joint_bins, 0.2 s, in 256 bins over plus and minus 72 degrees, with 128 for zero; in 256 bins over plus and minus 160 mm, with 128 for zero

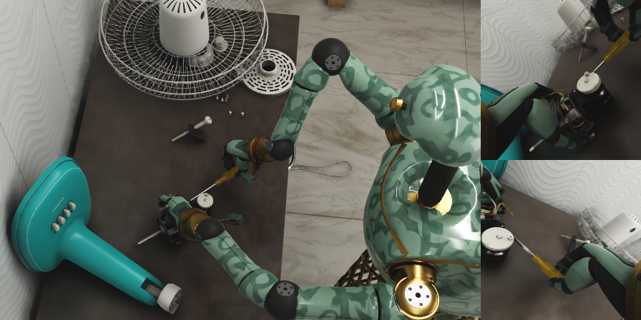R joints 131 19 29 119 70 54 -35, 424 -168 52, 9 13 -99, 73 -69 -2, 11, tips 12 26 105, 17 49 106, 3 50 105. L joints 91 10 73 61 92 29 -172, 532 -36 48, 13 -11 -99, -68 72 -17, 71, tips 4 1 103, 19 -84 106, 3 -81 105. Torso joints 569. Camera 373 714 1615, 2 -50 -86, -100 -9 3

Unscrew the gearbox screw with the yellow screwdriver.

128 127 128 131 124 132 133 2 128 128 128 128 128 128 128 128 128 128 128 128 128 128 128 128 177 128 128 128 128 128 128 128 128 128 128
